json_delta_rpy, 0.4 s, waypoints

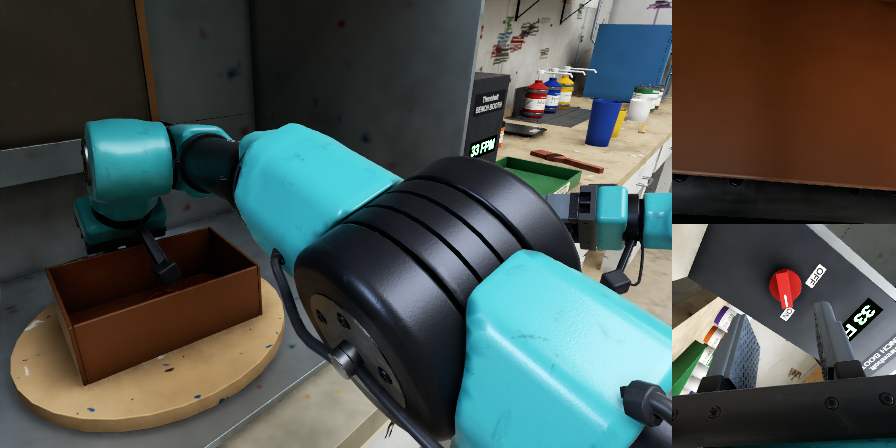R 575 -271 102, 95 25 -20, -4 71 71, 46. L 966 182 61, 60 -6 -80, 10 99 0, 18. Camera 369 362 346, 64 -65 -40, -71 -71 2

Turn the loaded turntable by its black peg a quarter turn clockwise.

{"right": {"position": {"x": -0.1, "y": -0.1, "z": 0.0}}, "left": {"position": {"x": -20.5, "y": -59.8, "z": 0.1}, "rotation": {"roll": -0.1, "pitch": 0.1, "yaw": -26.6}, "grip": 0.13}}
